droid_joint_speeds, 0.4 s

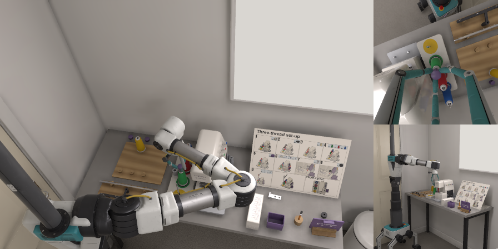R joints 64 73 -70 134 80 -90 29, 426 -313 944, 1 0 -100, 87 50 1, 21, tips 0 -15 199, 14 9 199, -17 9 199. Torso joints 403. Base. Camera -417 -512 2281, 63 11 -77, 6 -99 -9

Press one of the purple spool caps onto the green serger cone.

[-0.04, -0.04, -0.05, 0.02, -0.11, -0.03, 0.07, 0.96, 0.000, 0.000, 0.000, 0.000, 0.000, 0.000, 0.000, 0.000, 0.000, 0.000, 0.000, 0.000, 0.000]
